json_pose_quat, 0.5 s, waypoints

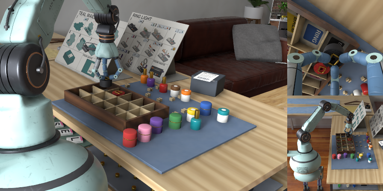R 288 -481 79, -3 -1 -100, 9 -100 1, 21, tips 0 -19 132, 16 9 132, -16 9 133. Base. Camera -789 271 518, 70 -62 -36, -64 -76 6
{"arm": {"position": [0.288, -0.481, 0.079], "rotation": [0.006, 0.999, 0.044, -0.016], "gripper": 0.021, "thumb": [0.000, -0.019, 0.132], "index": [0.016, 0.009, 0.132], "middle": [-0.016, 0.009, 0.133]}, "base": [0.000, 0.000, 0.000]}

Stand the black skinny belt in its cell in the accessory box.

{"arm": {"position": [0.288, -0.481, 0.051], "rotation": [0.010, 0.999, 0.044, -0.017], "gripper": 0.006, "thumb": [0.000, -0.014, 0.129], "index": [0.009, 0.005, 0.127], "middle": [-0.007, 0.003, 0.126]}}
